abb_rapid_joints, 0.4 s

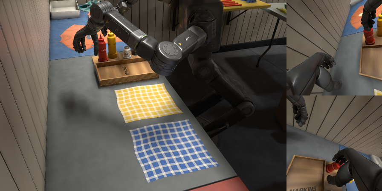R joints 111 7 -88 99 -111 99 -81, 468 55 228, 3 -1 -100, 98 -18 3, 50, tips 15 15 124, 21 80 126, 4 80 125, -12 80 122, -28 82 109. L joints 87 55 -59 95 85 -76 4, 550 258 228, 2 -2 -100, -83 56 -3, 55, tips 15 -12 125, 21 -82 125, 4 -82 126, -12 -82 122, -27 -83 109. Torso joints 239. Base. Camera 347 1273 688, -3 -82 -57, -100 4 0
T_ROB_R: MoveAbsJ [111.4,7.3,-88.0,99.4,-111.5,99.0,-80.8], vmax, fine, tool0;
T_ROB_R: g_MoveTo 49.9;
T_ROB_R: Set_thumb [15.0,14.6,124.5];
T_ROB_R: Set_index [20.9,79.6,125.6];
T_ROB_R: Set_middle [4.1,79.6,125.5];
T_ROB_R: Set_ring [-12.4,80.3,121.7];
T_ROB_R: Set_little [-27.6,82.3,108.8];
T_ROB_L: MoveAbsJ [87.0,55.3,-59.0,95.0,84.6,-76.1,3.8], vmax, fine, tool0;
T_ROB_L: g_MoveTo 54.8;
T_ROB_L: Set_thumb [14.9,-11.9,124.7];
T_ROB_L: Set_index [21.2,-81.8,125.5];
T_ROB_L: Set_middle [3.9,-81.6,125.9];
T_ROB_L: Set_ring [-12.3,-82.1,122.0];
T_ROB_L: Set_little [-27.4,-83.5,109.2];
Set_torso [239.4];
Set_base [0.0,0.0,0.0];

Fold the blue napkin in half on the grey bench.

T_ROB_R: MoveAbsJ [111.4,7.1,-88.0,99.3,-111.5,99.1,-80.8], vmax, fine, tool0;
T_ROB_R: g_MoveTo 49.8;
T_ROB_R: Set_thumb [15.0,14.4,124.5];
T_ROB_R: Set_index [21.0,79.4,125.5];
T_ROB_R: Set_middle [4.1,79.4,125.4];
T_ROB_R: Set_ring [-12.4,80.1,121.7];
T_ROB_R: Set_little [-27.5,82.2,108.8];
T_ROB_L: MoveAbsJ [86.9,55.5,-58.9,95.0,84.7,-76.0,3.7], vmax, fine, tool0;
T_ROB_L: Set_thumb [15.0,-11.2,124.7];
T_ROB_L: Set_index [20.4,-81.7,125.5];
T_ROB_L: Set_middle [3.9,-82.0,125.9];
T_ROB_L: Set_ring [-12.3,-82.3,122.0];
T_ROB_L: Set_little [-27.3,-83.6,109.1];
Set_base [-0.4,4.4,0.8];
